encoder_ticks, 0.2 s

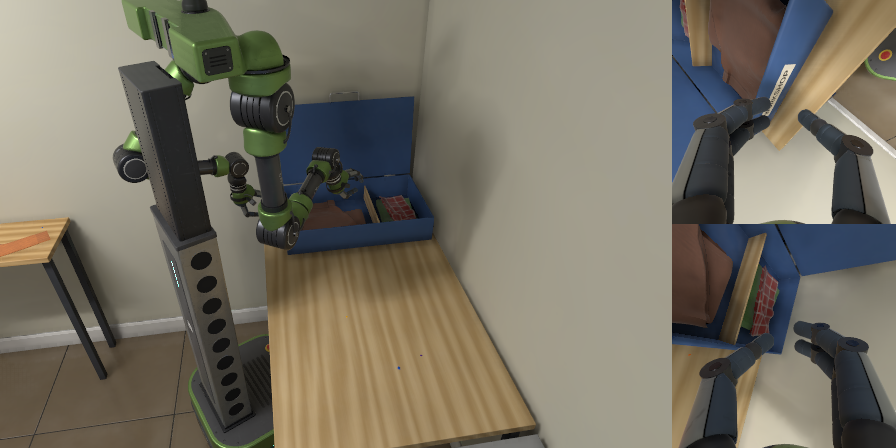R joints -33 -4 111 -6 -88 18, 529 9 1051, 84 21 -50, 49 12 87, 22, tips 0 -20 145, 12 19 147, -12 19 147. L joints -3 -49 128 0 -82 3, 232 219 940, 60 0 -80, -80 1 -60, 30, tips 0 24 145, 12 -23 146, -12 -23 147. Torso joints 797. Base. Camera -367 -1204 1963, 45 68 -59, 83 -56 -1
1672,2002,3309,1974,1051,2258,22,0,-20,145,12,19,147,-12,19,147,2011,1494,3502,2046,1116,2081,30,0,24,145,12,-23,146,-12,-23,147,797,0,0,2048

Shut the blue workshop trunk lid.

1673,2001,3310,1975,1051,2258,22,0,-20,146,12,19,147,-12,18,147,2008,1493,3503,2046,1116,2084,30,0,24,145,12,-23,146,-12,-23,147,797,0,0,2048
